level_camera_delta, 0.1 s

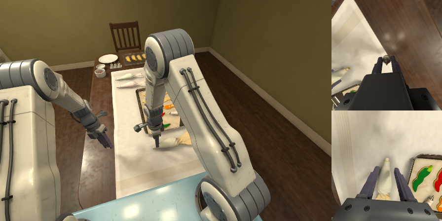R -51 657 403, 0 100 0, -27 0 96, 42. L -299 657 376, 23 96 -17, -95 26 19, 23. Camera 731, 0 72 69, 100 0 0

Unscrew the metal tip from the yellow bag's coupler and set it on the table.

R500481500500500500500 L485511501509520507498
